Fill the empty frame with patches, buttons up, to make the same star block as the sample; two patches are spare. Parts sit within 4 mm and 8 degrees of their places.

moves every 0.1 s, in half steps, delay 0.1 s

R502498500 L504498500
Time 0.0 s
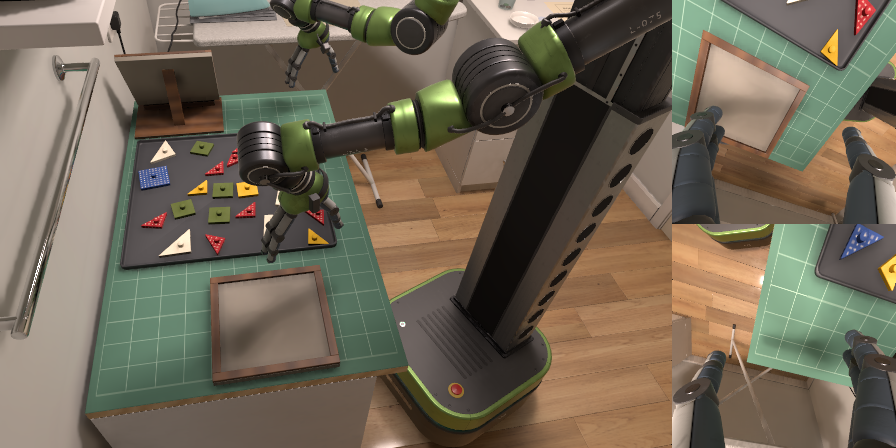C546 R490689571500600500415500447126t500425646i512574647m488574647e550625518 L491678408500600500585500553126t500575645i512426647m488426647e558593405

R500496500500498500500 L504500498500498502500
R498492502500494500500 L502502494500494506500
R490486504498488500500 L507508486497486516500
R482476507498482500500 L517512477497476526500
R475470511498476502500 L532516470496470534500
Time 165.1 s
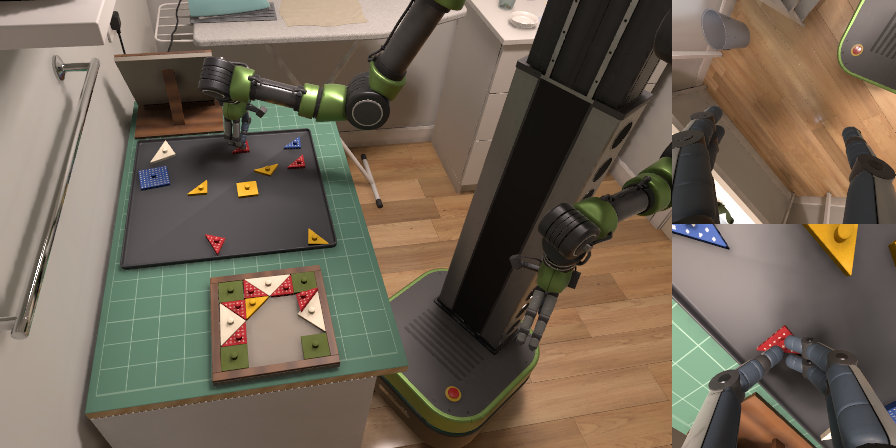C546 R444711521500600500467500406000t500491646i512509647m488508646e524662499 L608714387488590458555542573126t500575645i512426647m488426647e680650440

Rt500501499i500498499m500501500
Rt500504498i500496498m500499499
hold
Rm500498499
Rt500503499i500496499
hold
R502492500
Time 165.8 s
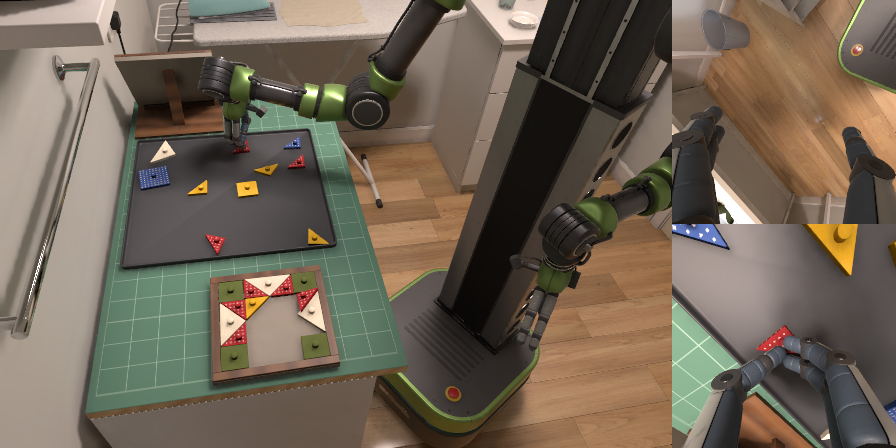C546 R444711521500600500467500406000t500494645i512508647m488506646e524662499 L608714387488590458555542573126t500575645i512426647m488426647e680650440

R502482500
R502466500
R502450498
R502448498
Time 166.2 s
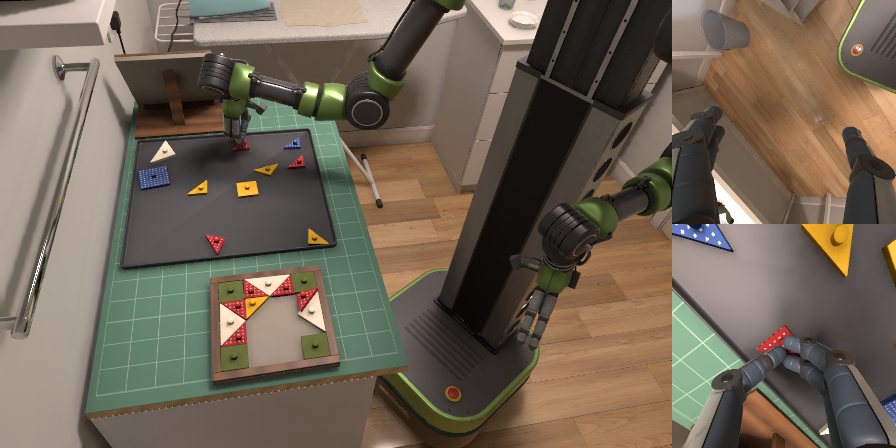C546 R444707521500600500467500406000t500494645i512508647m488506646e524662499 L608714387488590458555542573126t500575645i512426647m488426647e680650440

R502454498
R502470500
hold
hold
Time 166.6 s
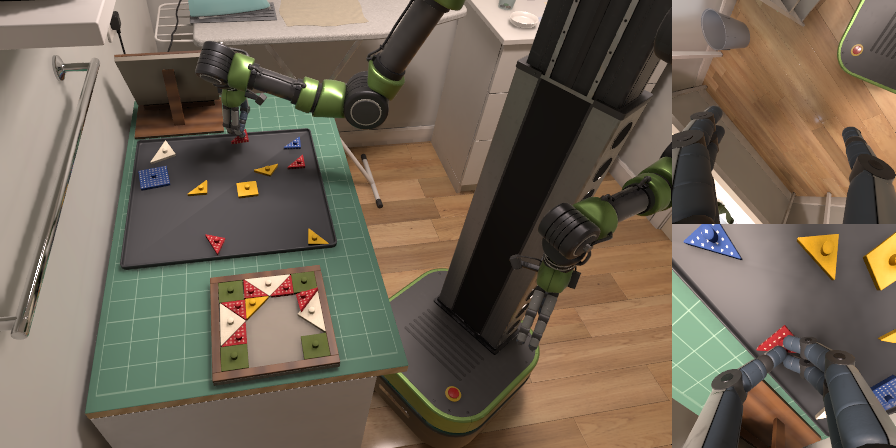C546 R444702521500600500467500406000t500494645i512508647m488506646e523662499 L608714387488590458555542573126t500575645i512426647m488426647e680650440

hold
hold
R493484503501496504500
R485468503503494507500
R480454498504490509500
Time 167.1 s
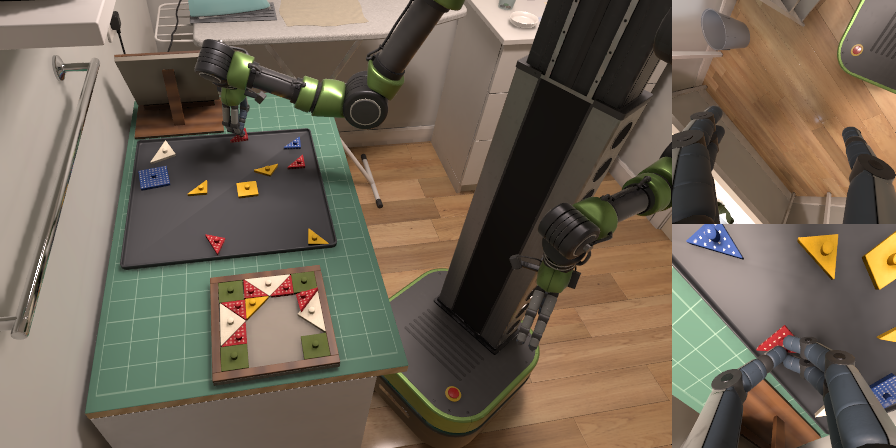C546 R443700522499600500469500405000t500494645i512508647m488506646e522661499 L608714387488590458555542573126t500575645i512426647m488426647e680650440

R483452484506486511500
R491462451504480509500
R502476417503474507500
R511488378503466505500
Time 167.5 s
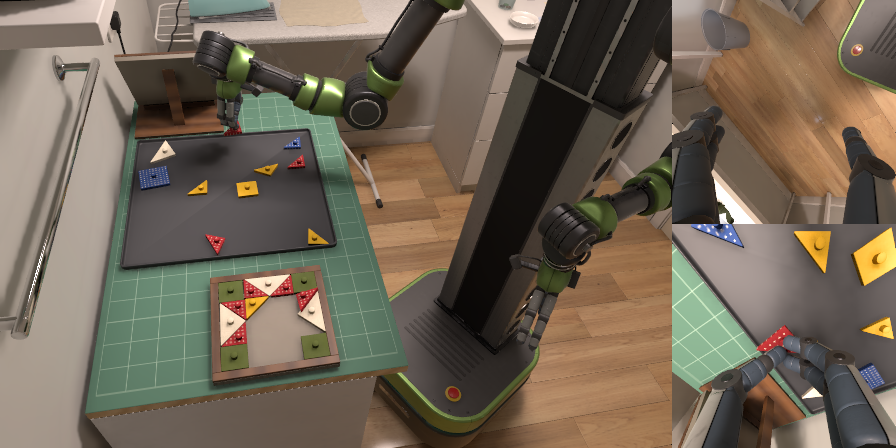C546 R441694516494600502478501403000t500494645i512508647m488506646e523662497 L608714387488590458555542573126t500575645i512426647m488426647e680650440

R517492348501458504500
R523496329501454504500
R527496320499452504500
R531498317500452502500
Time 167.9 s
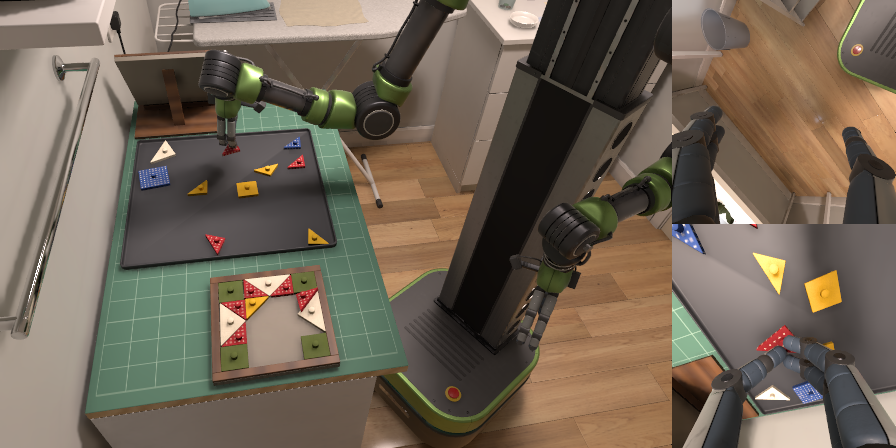C546 R443693491491600502501502400000t500494645i512508647m488506646e529664490 L608714387488590458555541573126t500575645i512426647m488426647e680650440

R534498315498454502500
R536498315498454500500
R538500316498456498500
R540500316498458498500
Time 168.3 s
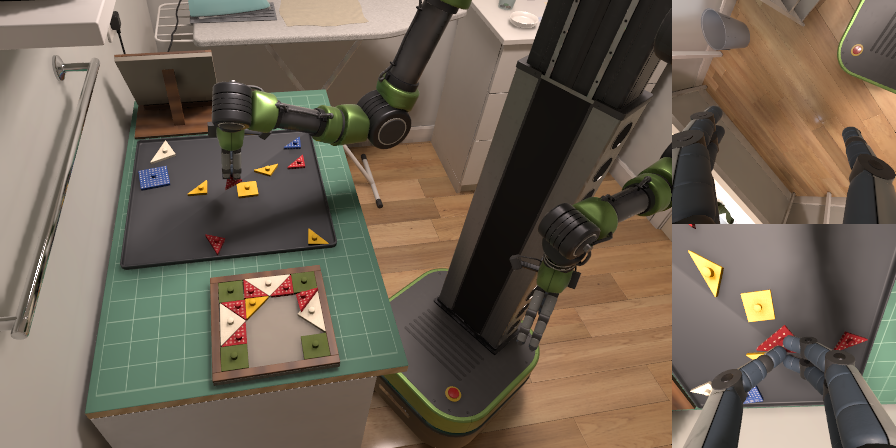C546 R448693462491600500526502403000t500494645i512508647m488506646e531664482 L608714387488590458555542573126t500575645i512426647m488426647e680650440

R542500317498462498500
R542500317496466497500
R540500316496470497500
R535498317494478499500
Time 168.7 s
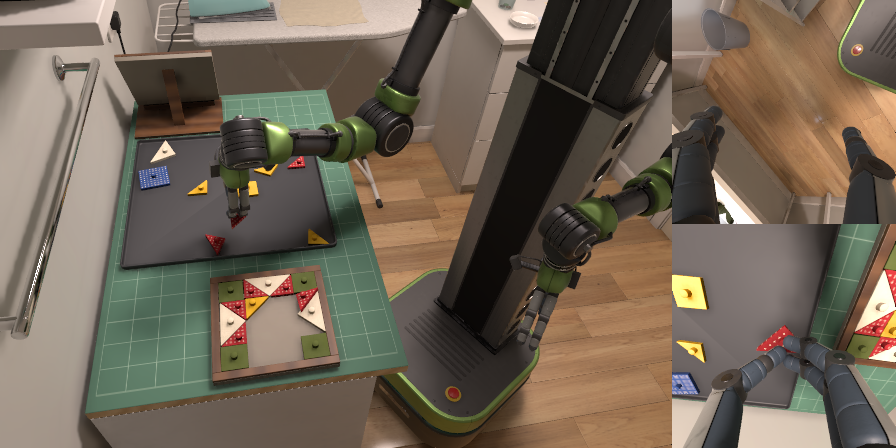C546 R454693433492600498544502410000t500494645i512508647m488506646e530661472 L608714387488590458555541573126t500575645i512426647m488426647e680650440

R529498316493484503500
R523494317489496504500
R517494316485506505500
R509492316478524506500
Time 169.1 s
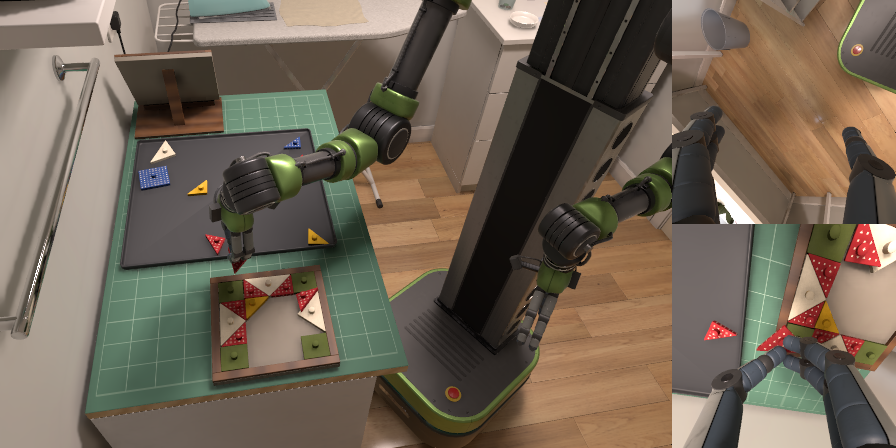C546 R458693403491599493549499413000t500494645i512508647m488506646e526654457 L608714387488590458555541573126t500575645i512426647m488426647e680650440

R502492319473540505500
R497492338467558502500
R494492364462572497500
R493494399463580493500
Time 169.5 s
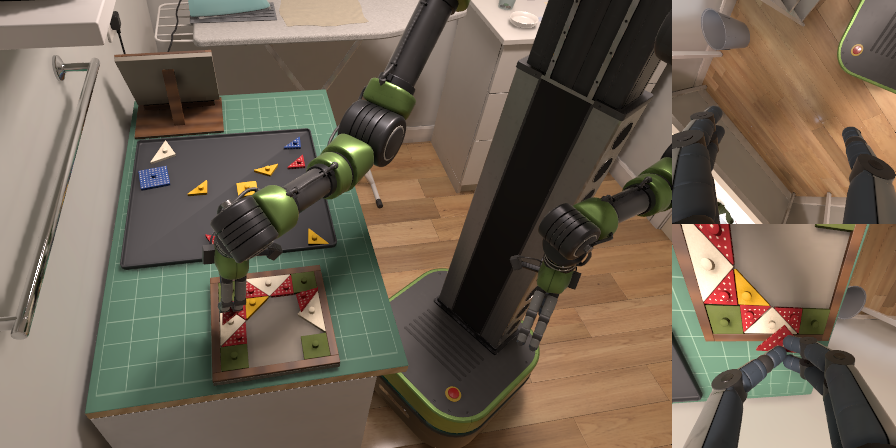C546 R458692376486597481525485404000t500494645i512508647m488506646e520640440 L608715387488590458555541573126t500575645i512426647m488426647e680650440

R492496427463586489500
R493498452468588486500
R492500468470590484500
R496500481473590481500
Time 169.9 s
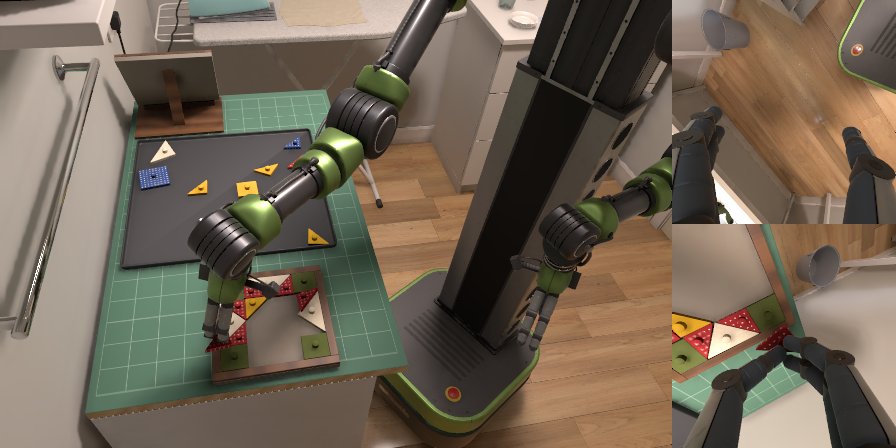C546 R457692365480594472478468408000t500494645i512508647m488506646e515631435 L608714387488590458555541573126t500575645i512426647m488426647e680649440

R498500489478590479500
R502498498480590478500
R505498505484588477500
R510498510487588473500
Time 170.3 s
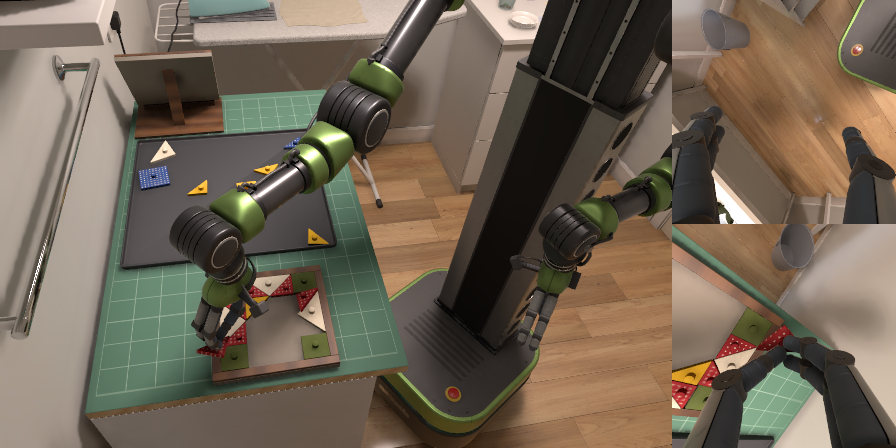C546 R457692363476593472434463434000t500494645i512508647m488506646e512629436 L608714387488590458555541573126t500575645i512426647m488426647e680649440

R515498515490588469500
R522498521492588468500
R534500527496588467500
R548500536501586464500
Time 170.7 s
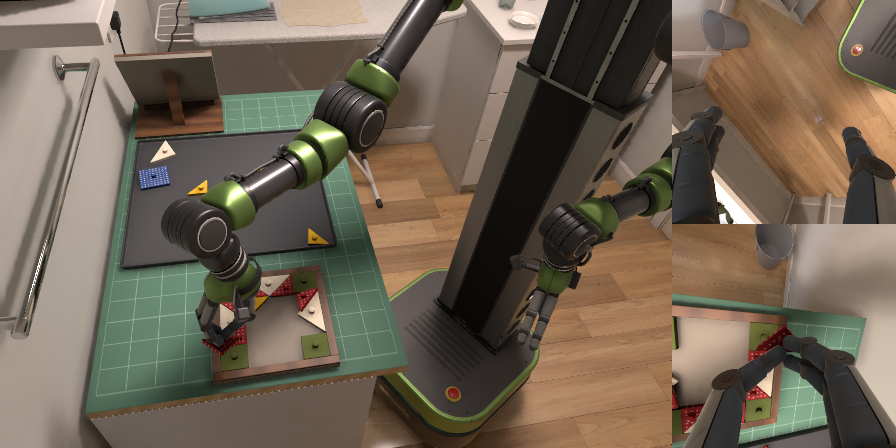C546 R460692366479595478407474475000t500494645i512508647m488506646e511633440 L608714387488590458555541573126t500575645i512426647m488426647e680649440

R568506548507584463500
R596518561515578462500
R622532573521568465500
R629542570522554472500
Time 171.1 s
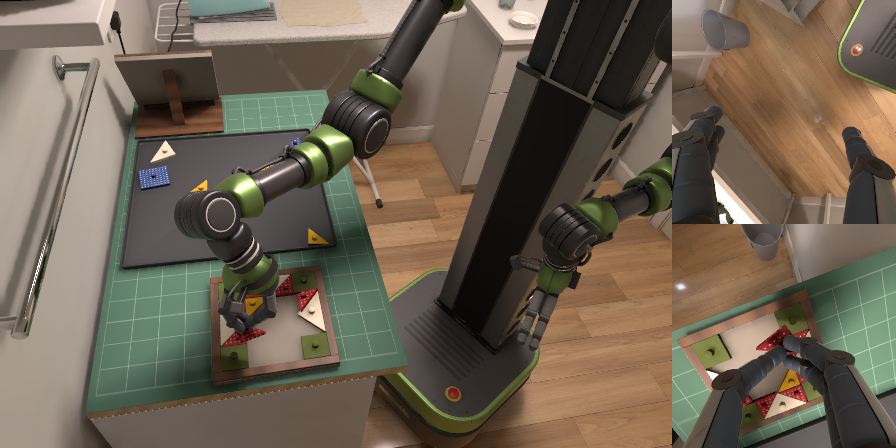C546 R473695374492599491402493517000t500494645i512508647m488506646e517644448 L608714387488590458555541573126t500575645i512426647m488426647e680649440

R623542560518542479500
R598538541512532488500
R575532525505524493500
R549526511503516496500
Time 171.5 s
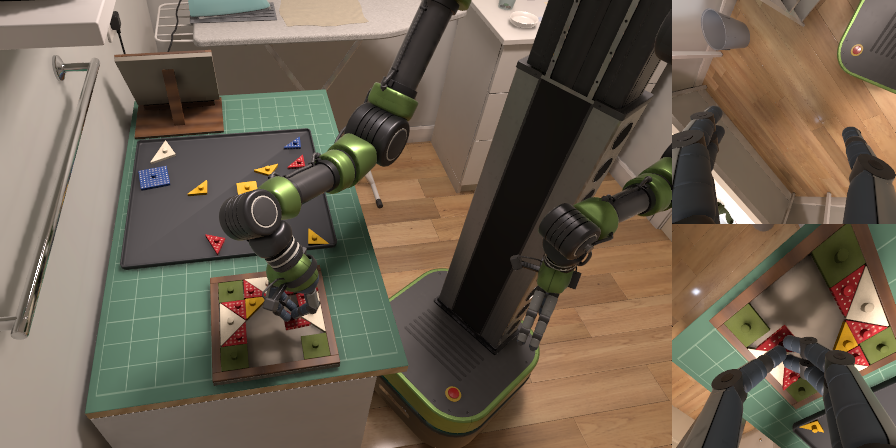C546 R490701382499600500407500537000t500494645i512508647m488506646e527654456 L608714387488590458555542573126t500575645i512426647m488426647e680650440

R527518505500510498500
R514510503
hold
hold
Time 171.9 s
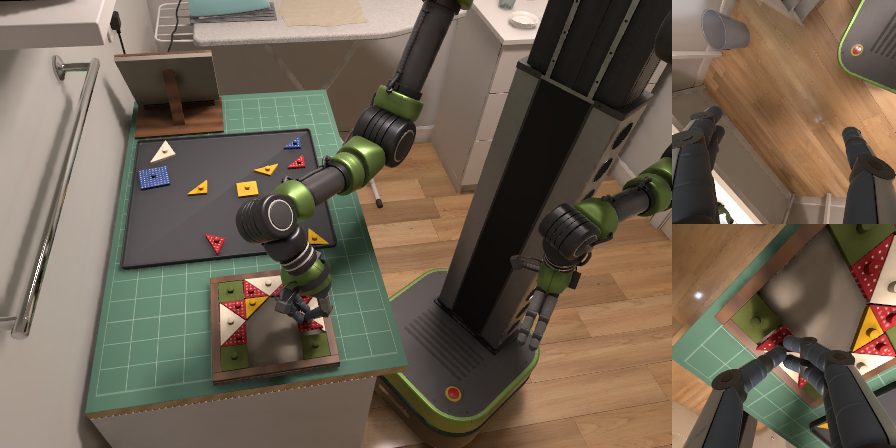C546 R494703383500600500409500541000t500494645i512508647m488506646e530656458 L608714387488590458555541573126t500575645i512426647m488426647e680650440

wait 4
R501500504
hold
hold
R500498502
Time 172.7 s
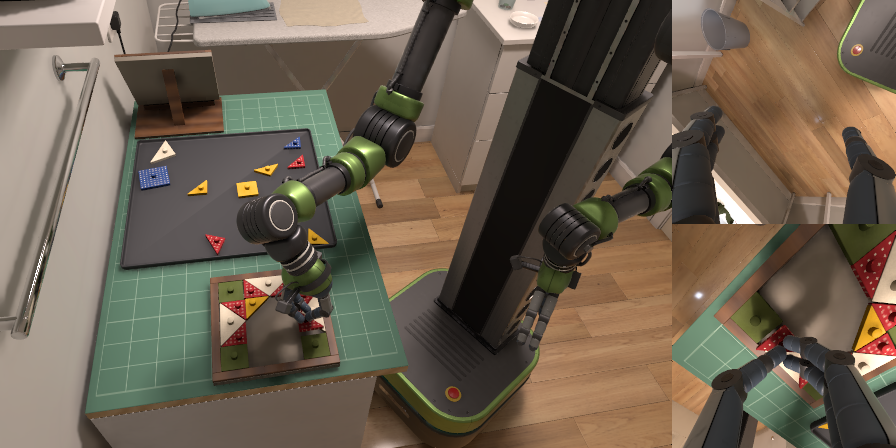C546 R494704383500600500409500541000t500494645i512508647m488506646e530656458 L608714387488590458555541573126t500575645i512426647m488426647e680650440

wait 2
R502508502
R502516502500498500500
R504522503
R502522502
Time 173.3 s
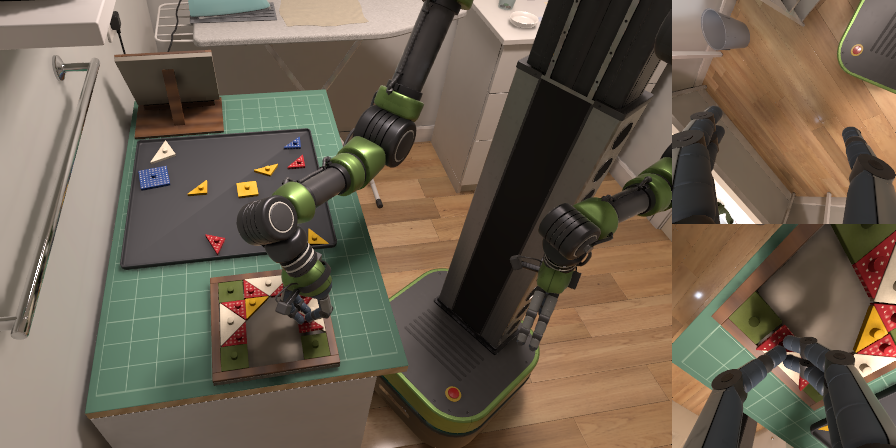C546 R494706383500600500408500540000t500494645i512508647m488506646e530656458 L608714387488590458555541573126t500575645i512426647m488426647e680650440

R506518501
R508514502
R508510500
R506508501
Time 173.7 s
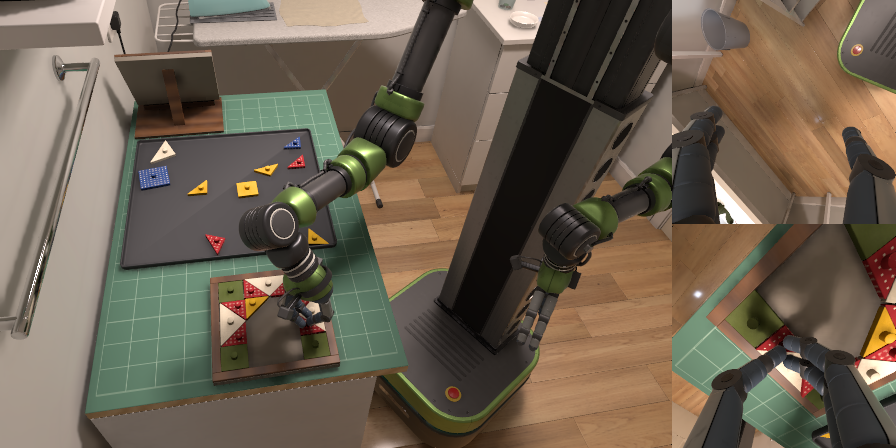C546 R495708383500600500408500540000t500494645i512508647m488506646e530656459 L608714387488590458555541573126t500575645i512426647m488426647e680650440

Rt500500499i500498498m500501500
Rt500495500i500502499m500505501
Rt500492501i500505500m500507501
Rt500492501i500506500
